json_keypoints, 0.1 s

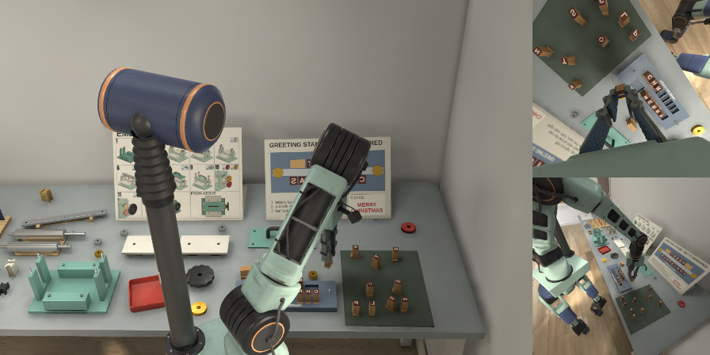R 384 270 928, 1 0 -100, -84 -55 -1, 17. Base. Camera -286 -713 2015, 37 73 -58, 88 -47 -4
{"arm": {"points": [382.3, 269.8, 1048.3, 399.1, 280.3, 928.5, 368.3, 260.2, 928.1]}, "base": [0.0, 0.0, 0.000]}

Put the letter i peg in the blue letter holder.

{"arm": {"points": [322.1, 266.6, 1047.3, 331.8, 277.5, 927.3, 312.4, 255.9, 927.3]}, "base": [-0.2, 0.1, 0.000]}
